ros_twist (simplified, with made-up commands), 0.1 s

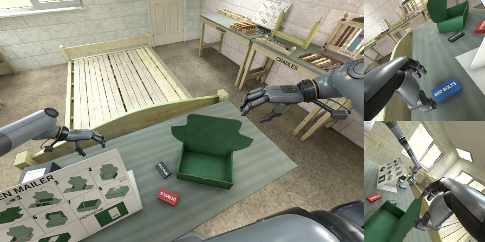R 400 -341 1151, 17 38 -91, 37 83 41, 60, tips 16 8 123, 27 85 125, 6 85 124, -16 85 121. L 604 294 882, -14 -6 -99, -37 93 0, 72, tips 17 -3 123, 28 -91 125, 6 -91 125, -17 -91 121. Base. Head -15 48. Camera 126 -20 1507, 65 -17 -74, -26 -97 0

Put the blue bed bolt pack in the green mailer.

right_twist: {linear: {x: 0.000, y: 0.000, z: 0.000}, angular: {x: 0.00, y: 0.00, z: 0.00}}
right_gripper: {position: 0.060}
right_thumb: {thumb_x: 0.000, thumb_y: 0.000, thumb_z: 0.000}
right_index: {index_x: 0.000, index_y: 0.000, index_z: 0.000}
right_middle: {middle_x: 0.000, middle_y: 0.000, middle_z: 0.000}
right_ring: {ring_x: 0.000, ring_y: 0.000, ring_z: 0.000}
left_twist: {linear: {x: -0.001, y: 0.009, z: -0.004}, angular: {x: 0.04, y: 0.02, z: 0.03}}
left_gripper: {position: 0.072}
left_thumb: {thumb_x: 0.000, thumb_y: 0.000, thumb_z: 0.000}
left_index: {index_x: 0.000, index_y: 0.000, index_z: 0.000}
left_middle: {middle_x: 0.000, middle_y: 0.000, middle_z: 0.000}
left_ring: {ring_x: 0.000, ring_y: 0.000, ring_z: 0.000}
cmd_vel: {linear: {x: 0.000, y: 0.000}, angular: {z: 0.00}}
head: {pan: 0.00, tilt: 0.00}
